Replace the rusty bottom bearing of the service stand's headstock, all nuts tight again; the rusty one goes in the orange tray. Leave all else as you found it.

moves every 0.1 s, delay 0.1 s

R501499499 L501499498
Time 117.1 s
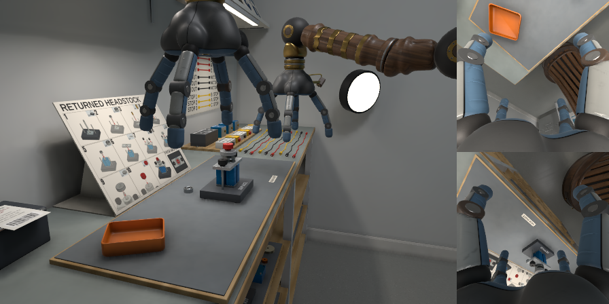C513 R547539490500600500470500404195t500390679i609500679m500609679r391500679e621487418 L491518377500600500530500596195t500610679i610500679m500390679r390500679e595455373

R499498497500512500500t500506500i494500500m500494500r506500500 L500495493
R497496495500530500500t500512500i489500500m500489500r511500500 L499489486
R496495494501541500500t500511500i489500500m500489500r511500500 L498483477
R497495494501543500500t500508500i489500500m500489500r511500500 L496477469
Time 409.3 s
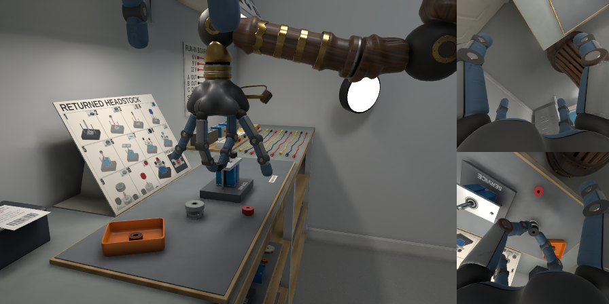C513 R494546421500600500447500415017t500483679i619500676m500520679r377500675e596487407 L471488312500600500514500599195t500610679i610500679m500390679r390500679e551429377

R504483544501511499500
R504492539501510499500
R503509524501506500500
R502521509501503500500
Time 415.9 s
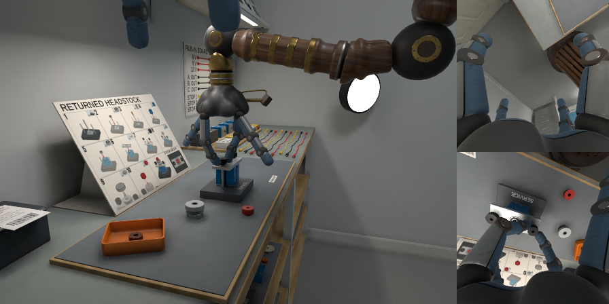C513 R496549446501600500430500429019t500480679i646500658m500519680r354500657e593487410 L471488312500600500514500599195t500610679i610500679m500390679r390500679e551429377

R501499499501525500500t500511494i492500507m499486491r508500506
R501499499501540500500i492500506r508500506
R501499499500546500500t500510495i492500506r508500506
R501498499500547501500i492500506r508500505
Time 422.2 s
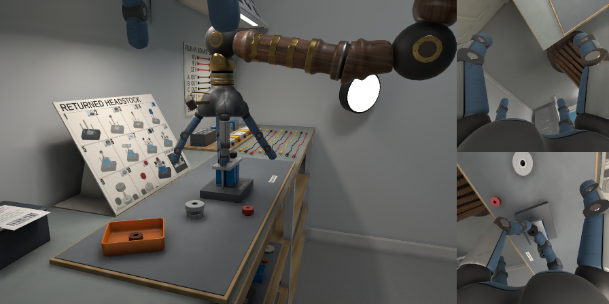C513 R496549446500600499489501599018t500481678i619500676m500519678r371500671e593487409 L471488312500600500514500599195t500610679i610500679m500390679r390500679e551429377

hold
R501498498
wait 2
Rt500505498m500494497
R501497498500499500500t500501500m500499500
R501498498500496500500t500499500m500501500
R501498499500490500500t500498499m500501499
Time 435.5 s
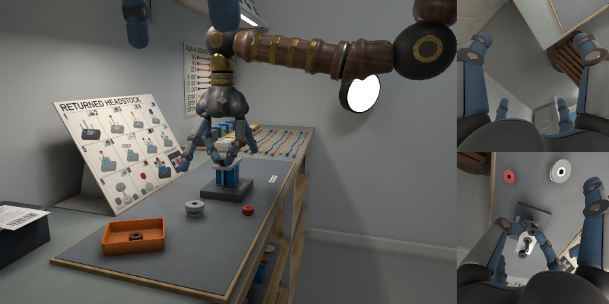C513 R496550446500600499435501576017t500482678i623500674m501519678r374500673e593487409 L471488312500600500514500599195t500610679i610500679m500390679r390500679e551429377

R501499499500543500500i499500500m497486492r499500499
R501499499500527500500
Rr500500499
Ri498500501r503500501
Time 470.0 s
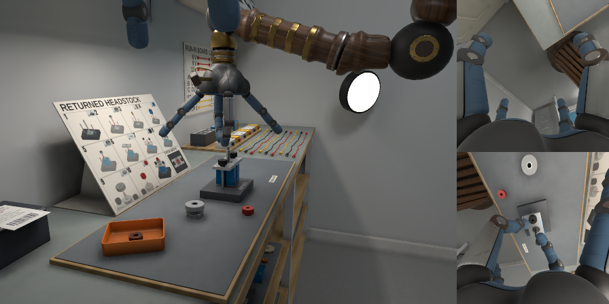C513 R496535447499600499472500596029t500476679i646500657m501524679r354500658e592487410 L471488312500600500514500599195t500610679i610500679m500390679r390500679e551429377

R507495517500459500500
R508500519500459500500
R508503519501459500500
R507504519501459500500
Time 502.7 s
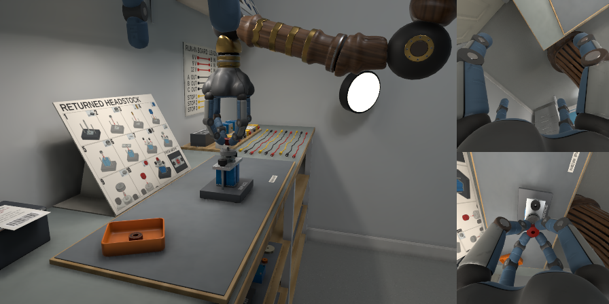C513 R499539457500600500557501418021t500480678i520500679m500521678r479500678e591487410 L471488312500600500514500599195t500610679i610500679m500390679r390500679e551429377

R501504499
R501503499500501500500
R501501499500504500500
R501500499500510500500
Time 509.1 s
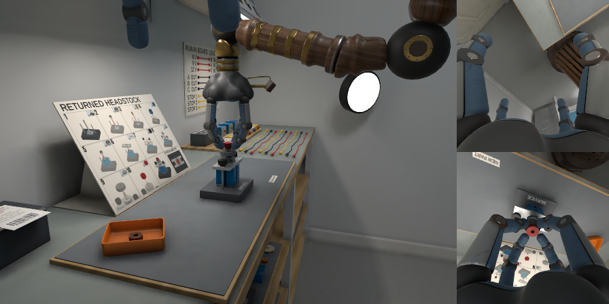C513 R499541457501600500437500422033t500474679i526499679m500526678r474500679e591487411 L471488312500600500514500599195t500610679i610500679m500390679r390500679e551429377

R501499499500453500500
R501499499500453500500
R501498499500454500500
R501498499500454500500
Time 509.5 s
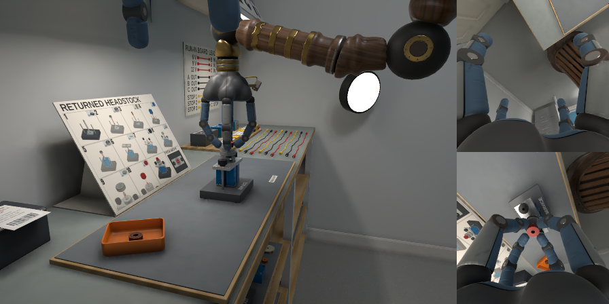C513 R499541457501600500504500400033t500474679i526499679m500526678r474500679e591487411 L471488312500600500514500599195t500610679i610500679m500390679r390500679e551429377

R501499499500459501500
R501499498500477501500
hold
hold
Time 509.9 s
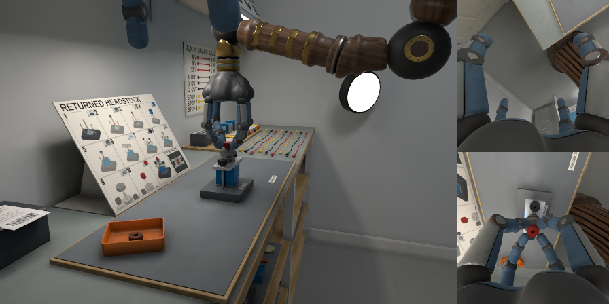C513 R499541457500600500556500417033t500474679i526499679m500526678r474500679e592487411 L471488312500600500514500599195t500610679i610500679m500390679r390500679e551429377

Rt500501500i499501500r501500500
Rt500505500i495501500m500496500r505500500
R501499499501501500500i495500500
R501499499501502500500t500505500i495500500m500496500r505500500
R501499499500505500500t500499500i499500500m500496500r501500500
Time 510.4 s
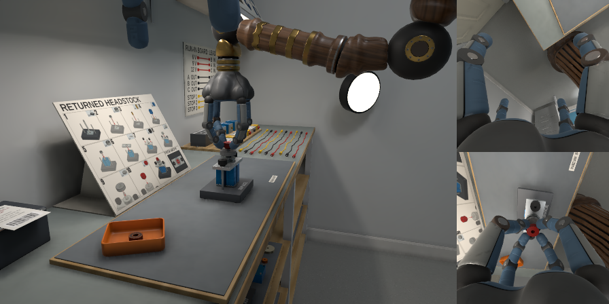C513 R499541457500600500556500417027t500478679i523500679m500524679r477500679e592487411 L471488312500600500514500599195t500610679i610500679m500390679r390500679e551429377

R501499499500510500500t500499499m500495500
R501499499500525500500t500504498i494500497m500497498r505500497
R501500499500540500500t500508497i490500495m500494496r510499495
R500500499500546500500t500511496i486501493m500490494r514499493
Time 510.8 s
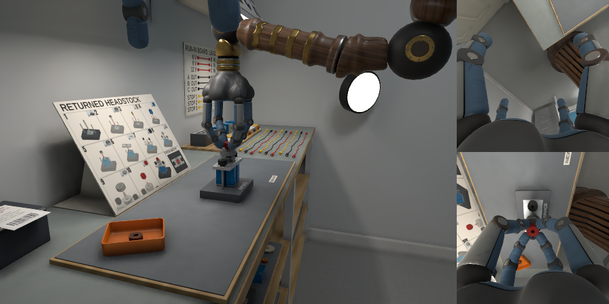C513 R499541457500600500538500407025t500478679i522500679m500522679r478500679e592487411 L471488312500600500514500599195t500610679i610500679m500390679r390500679e551429377

R500499499500547500500t500509496m500489494
R501499498500547500500i487500494
R501499498500546500500
R501499499500546500500
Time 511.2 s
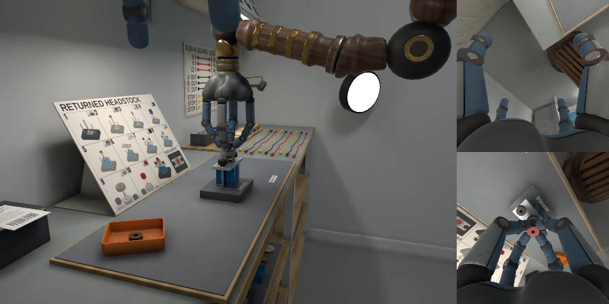C513 R499541457500600500476500403022t500480679i521501679m500522678r479500679e591487411 L471488312500600500514500599195t500610679i610500679m500390679r390500679e551429377

R500499499500547500500
R500499499500547500500
R500499499500546501500
R500499499500546501500
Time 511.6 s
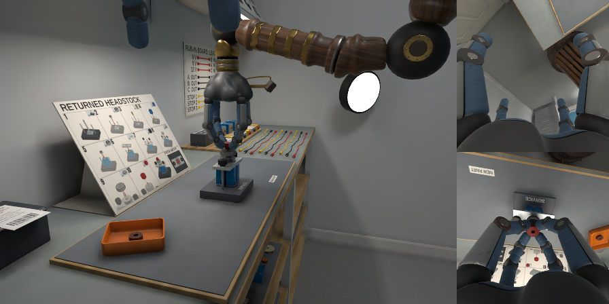C513 R499541457501600500413501450022t500480679i521500679m500521678r479500679e591487411 L471488312500600500514500599195t500610679i610500679m500390679r390500679e551429377

R500499499500547500500
R500499499500547500500
R500499499500547501500
R501499499500547501500
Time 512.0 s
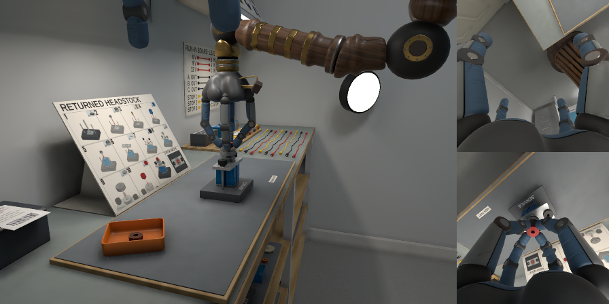C513 R499541457501600500401501511022t500480679i521500679m500521678r479500679e591487411 L471488312500600500514500599195t500610679i610500679m500390679r390500679e551429377

R501499499500546500500
R500499499500546500500
R500499499500547500500
R501499499500547501500
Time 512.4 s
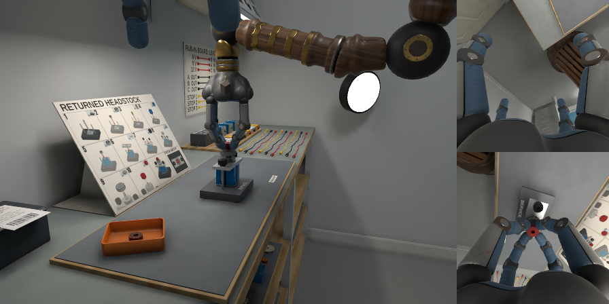C513 R499541457501600499439501579022t500480679i520500679m499521678r479500679e591487411 L471488312500600500514500599195t500610679i610500679m500390679r390500679e551429377

R501499499501546501500
R501499499501546500500i488498494
R501499499500547500500
R501499499500547500500
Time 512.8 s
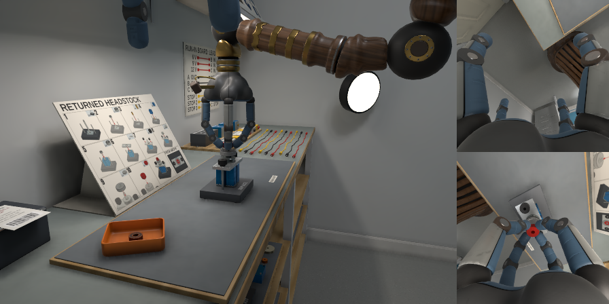C513 R499541457500600500498500600022t500480679i520501679m499521678r479500679e591487410 L471488312500600500514500599195t500610679i610500679m500390679r390500679e551429377

R501499499500547500500
R501499499500546500500
R501499499501546500500
R501499499501547500500
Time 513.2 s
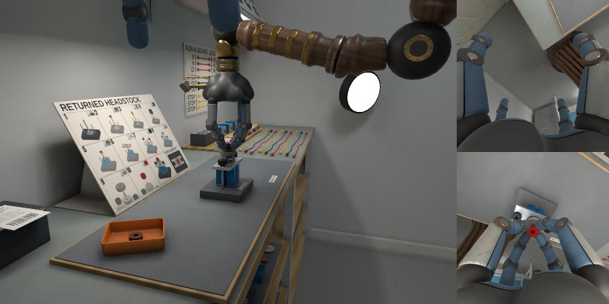C513 R499541457500600499565501576022t500480679i520500679m500521678r479500679e591487410 L471488312500600500514500599195t500610679i610500679m500390679r390500679e551429377

R501499499500547500500
R501499499500541500500
R501499499500523500500
hold
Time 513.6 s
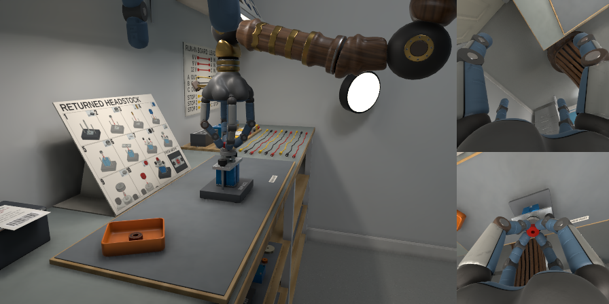C513 R499541457500600500600500509022t500480679i520500679m500521678r479500679e591487410 L471488312500600500514500599195t500610679i610500679m500390679r390500679e551429377

hold
R501499498501499500500t500507496i489499494m501491495r511499494
R501499498501498500500t500503499i495499498m500496498r505500498
R501499499500496500500t500499500i501500500m500501500r499500500
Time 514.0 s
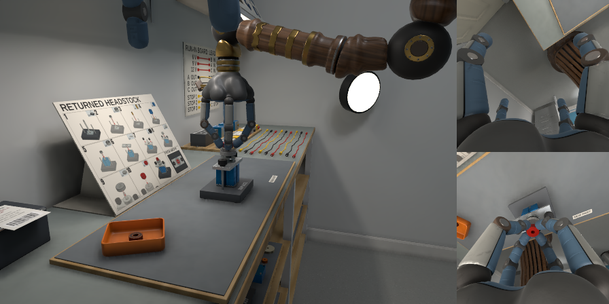C513 R499541457500600500600500504022t500480679i520500679m500521678r479500679e592487410 L471488312500600500514500599195t500610679i610500679m500390679r390500679e551429377

R501499499500490500500t500499500
R501499499500475500500t500498500i501500500m500502500r498500500
R501499499500460500500t500498500i502500500m500502500r498500500
R501499499500454500500t500497500i503500500m500504500r497500500
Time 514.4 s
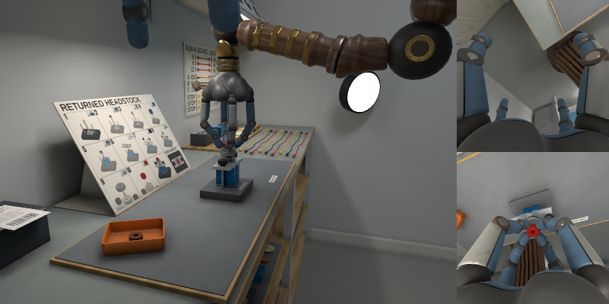C513 R499541457500600500597500524026t500478679i522500679m499523678r477500679e592487410 L471488312500600500514500599195t500610679i610500679m500390679r390500679e551429377

R501499499500454500500m500501500
R501499499500454500500t500498500i503500500
R501499499500453500500m500500501
R501499499500453500500r499500500
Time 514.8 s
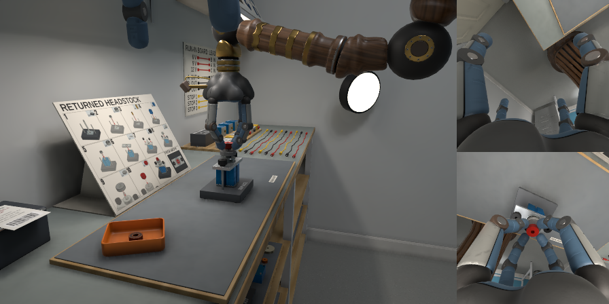C513 R499541457500600500558500582031t500475679i525500679m499525678r475500679e592487410 L471488312500600500514500599195t500610679i610500679m500390679r390500679e551429377

R500499499500453500500
R500499499500453500500m501501500
R501499499500454500500
R501499498500454500500
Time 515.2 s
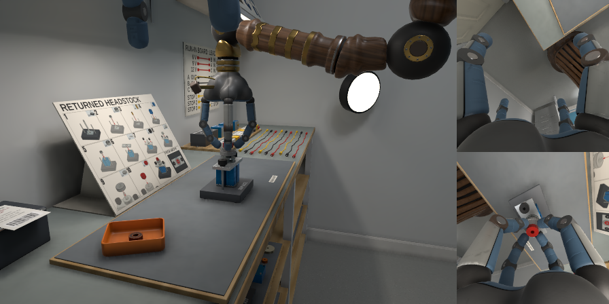C513 R499541457500600499489501599032t500474679i526500679m500526679r474500679e591487411 L471488312500600500514500599195t500610679i610500679m500390679r390500679e551429377

R501499498500453500500
R501499499500453500500
R501499499500454500500
R501498499500454500500
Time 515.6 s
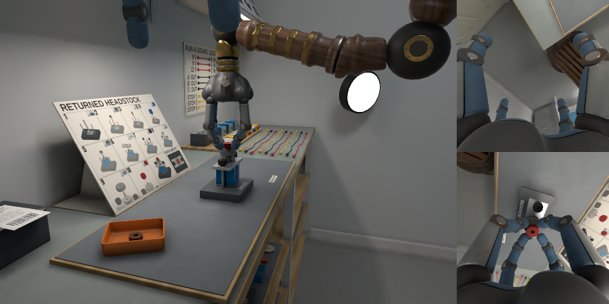C513 R499541457500600499432501574033t500474679i526500679m500526679r474500679e591487411 L471488312500600500514500599195t500610679i610500679m500390679r390500679e551429377

R501499499500453500500
R501499499500453500500
R501499498501454500500
R501499498501454500500
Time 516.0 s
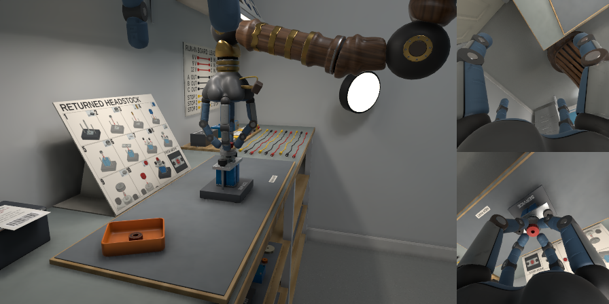C513 R499541457500600499400501502033t500474679i526500679m500526679r474500679e591487411 L471488312500600500514500599195t500610679i610500679m500390679r390500679e551429377

R501499499500453500500
R501499499500453500500
R501499499500454500500
R501499499500454500500
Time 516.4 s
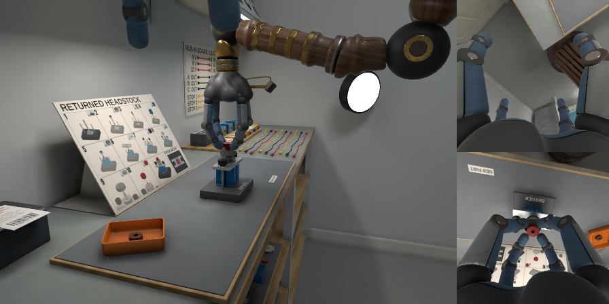C513 R499541457501600500424500435033t500474679i526500679m500526679r474500679e591487411 L471488312500600500514500599195t500610679i610500679m500390679r390500679e551429377

R501499499500453500500
R501499499501453500500
R501498499501454501500
R501498498500454500500
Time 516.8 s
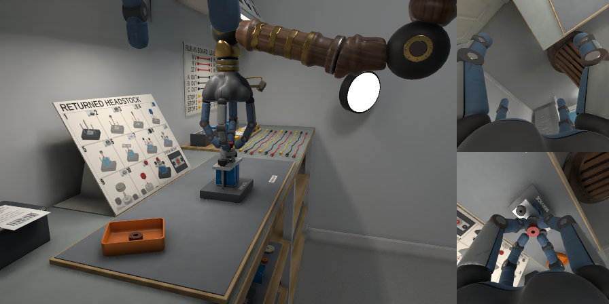C513 R499541457501600500486500401033t500474679i526500679m500526679r474500679e591487411 L471488312500600500514500599195t500610679i610500679m500390679r390500679e551429377

R501499498500453500500
R500499499500459500500
R501499500500478500500
R501499499500494500500
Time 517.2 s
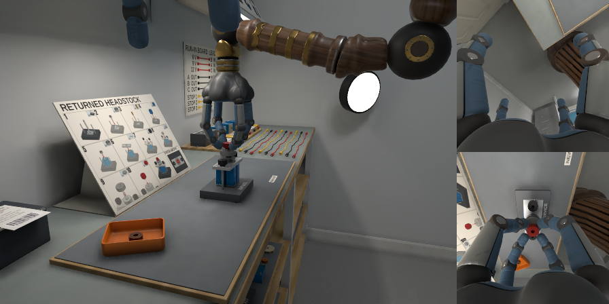C513 R499541457500600500552500414033t500474679i526500679m500526679r474500679e592487411 L471488312500600500514500599195t500610679i610500679m500390679r390500679e551429377

hold
hold
Rt500504500i495500500m500496500r504500500
Rt500505500i494500500m500495500r505500500
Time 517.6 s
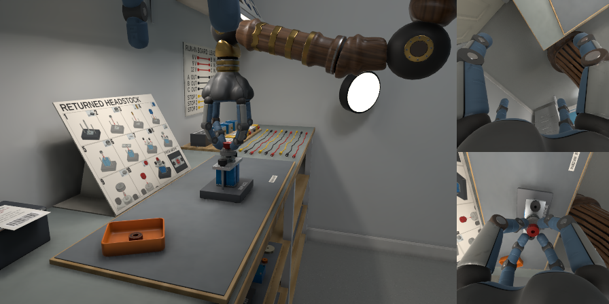C513 R499541457500600500556500417033t500474679i526500679m500526679r474500679e591487411 L471488312500600500514500599195t500610679i610500679m500390679r390500679e551429377

R501499499500501501500t500506500i494500500m500495500r506500500
R501499499500502501500t500501500i498500500m500494500r506500500
R501499499500505500500t500502499i496499498m500497499r503500499
R501499499501510500500t500505497i492499496m500493496r507500496
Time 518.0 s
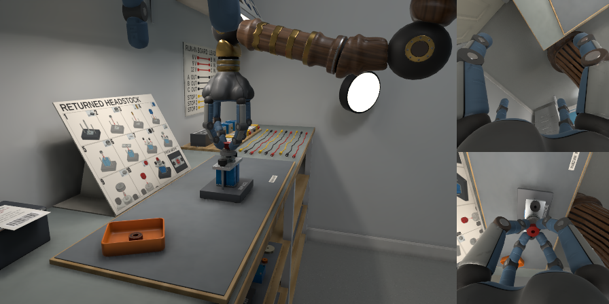C513 R499541457500600500555500416025t500478680i523501680m500523680r478500680e592487411 L471488312500600500514500599195t500610679i610500679m500390679r390500679e551429377

R501500499501525500500t500509495i487500493m499490493r511500493
R501499499500540500500i489501495m499491495r510499495
R501498499500546500500i489502494m498491495r510498494
R501498499500546500500t500508496i488502494m498489495r511498494
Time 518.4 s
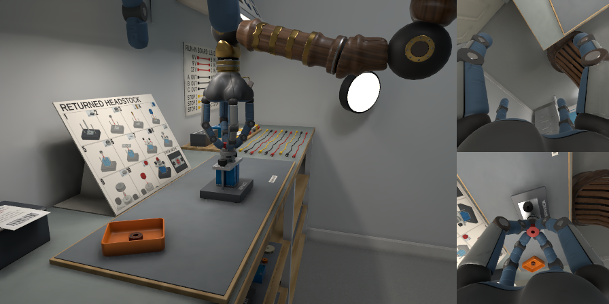C513 R499541457500600500512500401022t500479679i521499679m501521678r479501679e592487411 L471488312500600500514500599195t500610679i610500679m500390679r390500679e551429377

R501498499500546500500i487502493r512498494
R501498499500547500500i487502494
R500498499500547500500m498488494r512497494
R500498499500547500500
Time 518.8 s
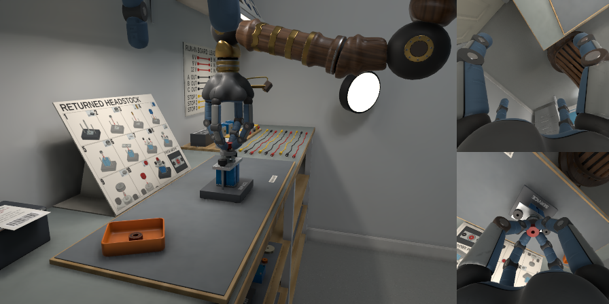C513 R499541457501600500451501413022t500480678i521500679m501521679r479501679e592487411 L471488312500600500514500599195t500610679i610500679m500390679r390500679e551429377

R501498499500546500500
R501499499500546501500
R501499499500547501500
R501498499500547500500
